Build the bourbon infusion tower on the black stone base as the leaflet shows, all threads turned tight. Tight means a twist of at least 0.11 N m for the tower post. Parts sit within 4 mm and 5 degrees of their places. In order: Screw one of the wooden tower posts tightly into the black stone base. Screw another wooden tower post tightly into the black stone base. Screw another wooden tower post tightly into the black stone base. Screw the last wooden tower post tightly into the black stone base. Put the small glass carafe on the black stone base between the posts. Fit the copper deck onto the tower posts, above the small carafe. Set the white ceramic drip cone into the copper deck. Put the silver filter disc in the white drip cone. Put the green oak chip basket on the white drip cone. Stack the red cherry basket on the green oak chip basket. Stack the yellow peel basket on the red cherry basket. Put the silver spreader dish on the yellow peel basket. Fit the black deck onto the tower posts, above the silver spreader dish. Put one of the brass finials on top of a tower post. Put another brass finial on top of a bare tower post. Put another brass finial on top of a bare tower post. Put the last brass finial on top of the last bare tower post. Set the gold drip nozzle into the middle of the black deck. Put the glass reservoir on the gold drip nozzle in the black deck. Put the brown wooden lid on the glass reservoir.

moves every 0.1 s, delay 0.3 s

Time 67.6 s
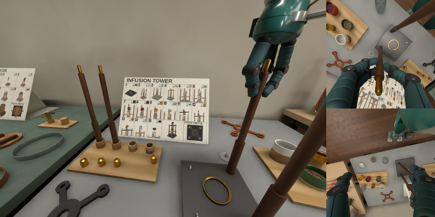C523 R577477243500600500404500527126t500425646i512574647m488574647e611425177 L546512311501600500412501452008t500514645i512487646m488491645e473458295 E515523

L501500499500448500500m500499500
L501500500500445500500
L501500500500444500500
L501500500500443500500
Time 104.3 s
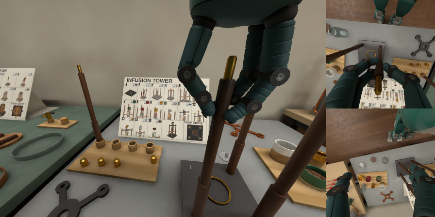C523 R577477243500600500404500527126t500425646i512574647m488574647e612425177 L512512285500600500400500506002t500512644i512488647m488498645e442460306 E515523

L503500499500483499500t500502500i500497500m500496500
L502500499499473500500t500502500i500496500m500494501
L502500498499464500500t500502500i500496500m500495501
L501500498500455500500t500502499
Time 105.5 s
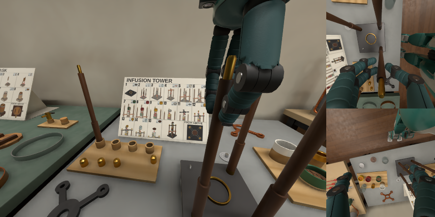C523 R577477243500600500404500526126t500425646i512574647m488574647e612425177 L514512284500600500489500401015t500518644i512483647m488489646e443454305 E515523

L501500499499444500500
L502500500500444500500m500508497
L502499500500444499500m500509497e500489498
L502500500500444499500m500510496
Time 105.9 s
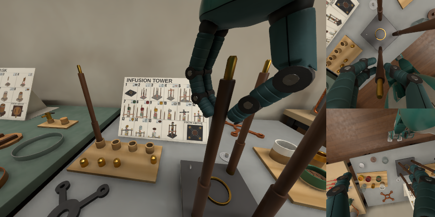C523 R577477243500600500404500526126t500425646i512574647m488574647e612425176 L514512284500600500566500425013t500516644i512483647m488487646e443451304 E515523

L502500500499444499500m500511496
L502499501500444499500m500512496
L501499502500444500500m500511496e501487496
L501499503500444500500m500510496
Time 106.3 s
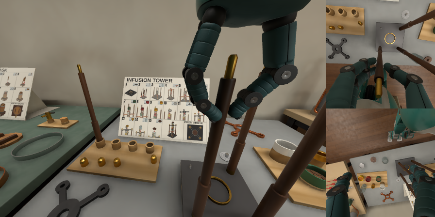C523 R577477243500600500404500527126t500425646i512574647m488574647e612425177 L514512284500600500600500499013t500515644i512483647m488488646e443447303 E515523

L500500503500444500500
L499500502500444500500
L498500501500444500500m500501499
L499500501500444499500m500499500e500486494
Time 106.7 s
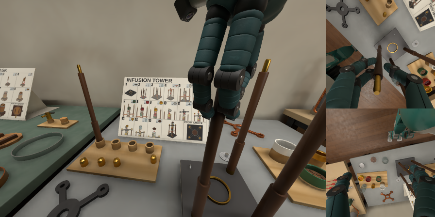C523 R577477243500600500404500527126t500425646i512574647m488574647e612425177 L514511284500600500568500573009t500515644i512482647m488497643e443442302 E515523

L499500500500444499500m500498501
L499500500499444500500m500497501
L499501500499446500500m500495502
L499500500500453500500m500495502
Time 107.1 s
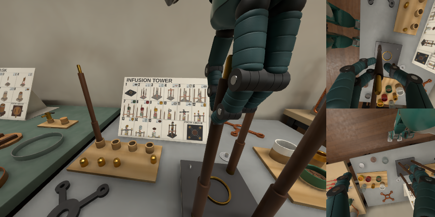C523 R577477243500600500404500526126t500425646i512574647m488574647e612425177 L514512285501600500491500600008t500516644i512482647m488498642e443438300 E515523

L499499499500464500500m500493502
L499500500500480500500t500501501m500491502
L500500500500493500500t500502501
Lm500495501
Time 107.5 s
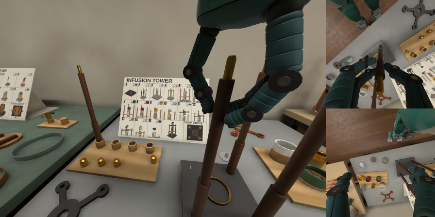C523 R577477243500600500404500527126t500425646i512574647m488574647e611425177 L513512285500600500426500567011t500516644i512482647m488493644e444433298 E515523

Lm500497501
Lt500497501i500505500m500503501
L499500501500501500500t500496501i500506500
L499500501500502500500t500495500i500506500m500505500
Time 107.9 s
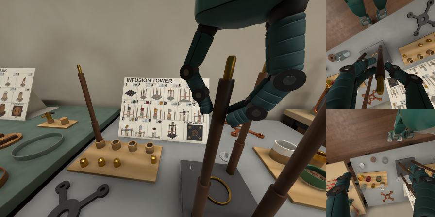C523 R577477243500600500404500527126t500425646i512574647m488574647e611425177 L513512285500600500419500558016t500517645i512482647m488485646e444432297 E515523

L499500501500505500500t500497499i500503499m500502499
L499500501500508500500t500492496i500508497m500506498
L500500501500513500500t500490495i500509496m500506497
L500500501500520500500t500492496
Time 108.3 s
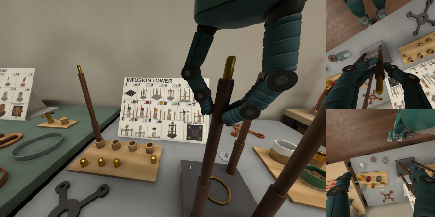C523 R577477243500600500404500527126t500425646i512574647m488574647e611425177 L513512285500600500420500560009t500514646i512486648m488489647e444432297 E515523

L501500501500530500500t500491497i500511496m500504499
L501499501500539500500t500489496i500514495m500504499e499506503
L502499501500547500500t500488495i500515494m500505498
L502500501500552500500
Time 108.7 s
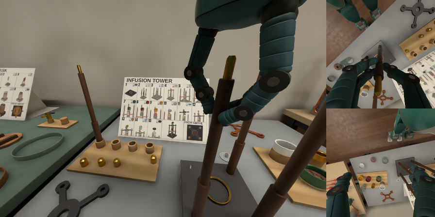C523 R577477243500600500404500527126t500425646i512574647m488574647e611425177 L513512285500600500437501578004t500511644i512486647m488493644e443433298 E515523

L502500501501554500500t500491496m500502499
L501499501501555500500i500513495m500500501
L501500500500555500500i500514495
L501500500500555500500i500516494
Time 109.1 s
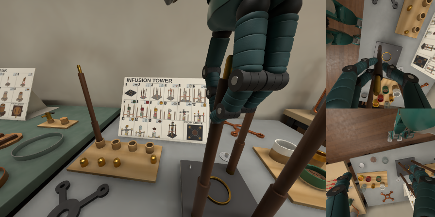C523 R577477243500600500404500527126t500425646i512574647m488574647e612425177 L514512285500600499504501600001t500509644i512485647m488496643e443437300 E515523

L501500501501555500500i500514495m500501500
L501500501501555500500t500493497m500499500
L501500501501555500500t500494497i500513495e500506502
L500500501501555500500t500495498i500512496
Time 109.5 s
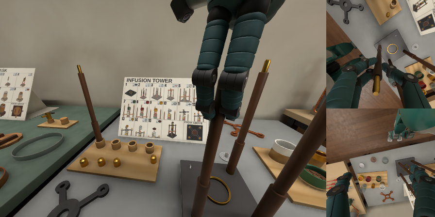C523 R577477243500600500404500527126t500425646i512574647m488574647e612425177 L514512285500600499576500566001t500509644i512485647m488496644e443443302 E515523

L500499502501554499500t500496498m500498501
L500500502500554500500i500514494
L501500502500555500500
L501500501501555500500
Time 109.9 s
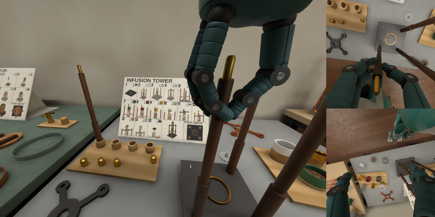C523 R577477243500600500404500527126t500425646i512574647m488574647e612425177 L514512284500600500599500489002t500509645i512485648m488496644e443446303 E515523

L501500502501555499500t500494498i500514495m500498501
L502500502500555499500t500493497i500515494
L502500502500555499500t500492497m500498501
L502500502501555499500t500492497i500513495
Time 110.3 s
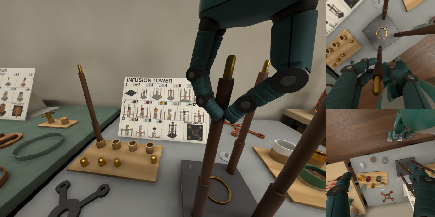C523 R577477243500600500404500527126t500425646i512574647m488574647e612425177 L514512283500600499568500427002t500510645i512486647m488496644e443451304 E515523

L502500502501555499500t500493497i500512495m500497501e500504501
L502500502500555500500m500496502
L502500501500555500500t500494497i500511496m500495502
L503500501501555499500i500512495
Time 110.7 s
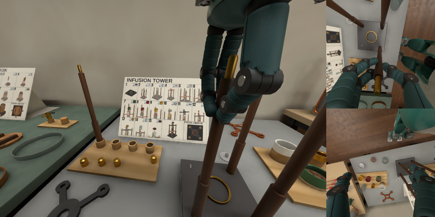C523 R577477243500600500404500527126t500425646i512574647m488574647e612425177 L513512284500600500483500401001t500511645i512487647m488497644e442454305 E515523

L503500501501555499500
L502500501500554500500t500492497
L503500500500546500500t500490497i500513495m500496502
L503499500500536500500t500490496
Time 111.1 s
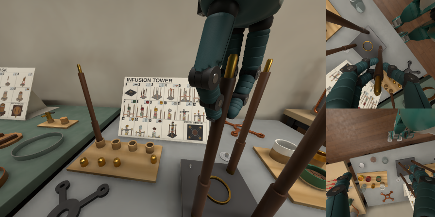C523 R577477243500600500404500527126t500425646i512574647m488574647e612425177 L512512284500600500417500445002t500512645i512487647m488497644e442457306 E515523

L503499499500521499500
Lt500491497i500511496
Lt500493497i500510496m500495502
Li500509496m500494502
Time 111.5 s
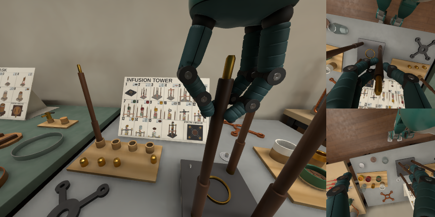C523 R577477243500600500404500527126t500425646i512574647m488574647e612425177 L512512285500600500400500503002t500512645i512488647m488497644e442459306 E515523

Lt500495498i500507497m500495502
L505499498500498500500t500498499i500502499m500499500
L506499498500496500500t500501500i500499500
L505500498500490500500t500501500i500497500m500499500
L503501497499483500500t500501499i500495500m500497500
L502501497499474500500t500501499i500495500m500495500
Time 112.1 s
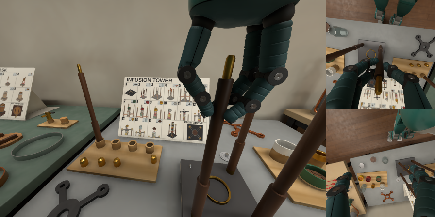C523 R577477243500600500404500527126t500425646i512574647m488574647e612425177 L512512285500600500400500505004t500513646i512488647m488496644e442460306 E515523

L502500498500465500500t500501498m500490501e501493499
L501500498500455500500i500499500m500489502
L501500498500449500500m500492502
L501500499500446500500
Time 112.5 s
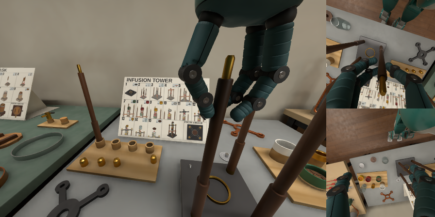C523 R577477243500600500404500527126t500425646i512574647m488574647e612425177 L513512285500600500402500481013t500519646i512484647m488493644e443459306 E515523

L501500500500445500500e499491499
L500500500499445499500t500499501
L501500499500446499500
L501501500500446500500
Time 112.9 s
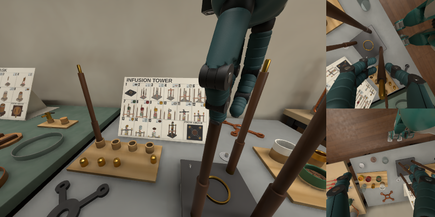C523 R577477243500600500404500527126t500425646i512574647m488574647e612425177 L514512284500600500439500421018t500519645i512483647m488484646e443456305 E515523

L501500500500446500500
L501499500499445500500e500489498
L501500500499445500500
L501500500500446500500
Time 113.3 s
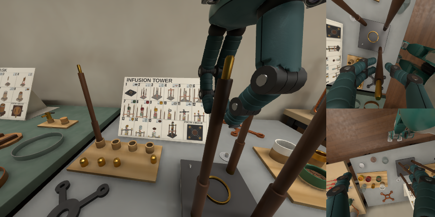C523 R577477243500600500404500527126t500425646i512574647m488574647e612425177 L514512284500600500516500401018t500518646i512483647m488483646e443453305 E515523

L500500500500446500500m500502500
L500500501500446500500m500503500
L500500501500446500500e500489497
L500500501500445500500
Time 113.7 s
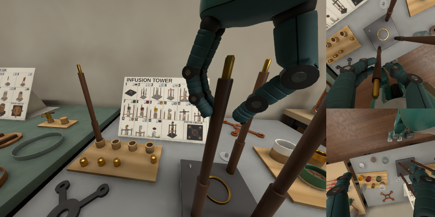C523 R577477243500600500404500527126t500425646i512574647m488574647e612425177 L514512284500600500583500444019t500518646i512483647m488481647e444449304 E515523

L500500501500445500500
L500500501500446500500
L500500501500447500500m500500499
L500500500500454500500m500499500e500489496
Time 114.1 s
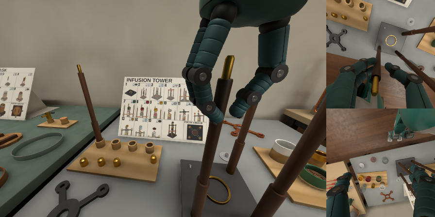C523 R577477243500600500404500526126t500425646i512574647m488574647e612425177 L514512284500600500598500522018t500518646i512483647m488483647e443445303 E515523

L500500500500465500500i500501499m500499500
L500499500500480500500
Li500502499
hold
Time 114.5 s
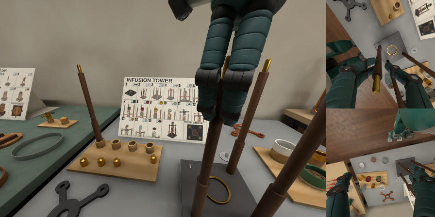C523 R577477243500600500404500527126t500425646i512574647m488574647e612425177 L514512285500600500556500583018t500518646i512482647m488484646e444441302 E515523

hold
L499500501t500495500i500501500m500504500
L498500502500501500500i500499500m500505500
L498501502500503500500t500494500m500505500
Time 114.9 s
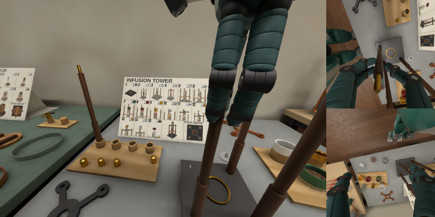C523 R577477243500600500404500527126t500425646i512574647m488574647e611425177 L514512285500600500540501592018t500518646i512482646m488483647e444440301 E515523

L499501501500505500500t500494500m500505500
L500500500500509500500t500494500m500505500
L501500500500514500500t500494500m500506500
L501500500500523500500t500500499m500507499
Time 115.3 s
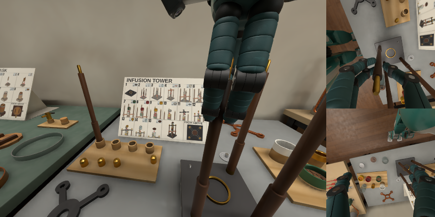C523 R577477243500600500404500527126t500425646i512574647m488574647e612425177 L514512285500600500543500590010t500512646i512482646m488488647e443440301 E515523

L501500499500532500500t500497499m500503499
L501500499501541500500t500488495i500508498m500508496
L501500499501548500500t500479489i500515494m500515492
L500500498500551500500t500478487i500518493m500517491
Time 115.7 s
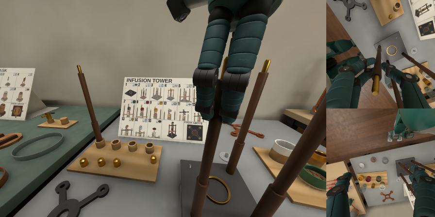C523 R577477243500600500404500527126t500425646i512574647m488574647e611425177 L514512285500600499566500575006t500510646i512481646m488491648e443442302 E515523

L499499498500552500500t500477486i500520492m500518491
L499499499500552500500m500513493
L499499499501552500500i500520492m500511495e499505502
L498499500501552500500
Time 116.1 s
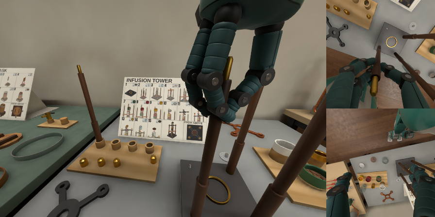C523 R577477243500600500404500527126t500425646i512574647m488574647e611425177 L514512284500600500599500514000t500505645i512483646m488497644e443446303 E515523

L498499500500552500500
L499499501500552500500
L499499502501550500500
L499499502501543500500
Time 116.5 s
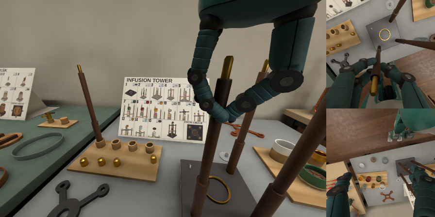C523 R577477243500600500404500527126t500425646i512574647m488574647e612425177 L514512283500600500580500440000t500505645i512483646m488497644e443449304 E515523

L500499502500535500500
L501499503500529500500
L502499503501524499500t500477486m500509496
L502499502501522499500
